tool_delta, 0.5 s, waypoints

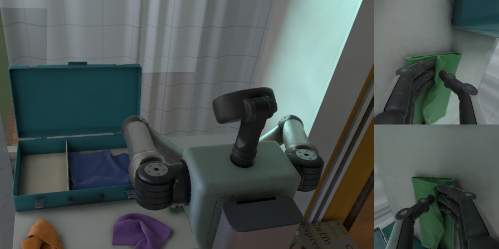R 316 1281 1232, -7 82 56, 25 56 -79, 5, tips 0 -13 145, 23 11 147, 0 9 146, -23 11 147. L 113 1284 1195, -15 83 54, -23 -56 80, 7, tips 0 14 145, 23 -12 147, 0 -11 147, -23 -12 147. Base. Camera 1320, 8 59 80, 99 -13 0

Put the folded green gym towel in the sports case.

R501502498500500500518t500490500i500510500m500511501r500510500 L499499498500500500517t500510500i500491500m500490500r500491500 B500500500
